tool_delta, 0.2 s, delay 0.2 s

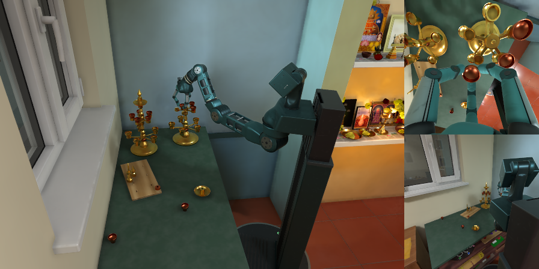R -92 732 1553, -11 99 7, 99 12 -9, 30, tips 0 -23 152, 20 12 152, -20 11 152. Base. Camera 1019, 2 51 86, 100 -3 0

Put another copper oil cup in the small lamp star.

R520508513500501503485t500508497i492495496m512496495
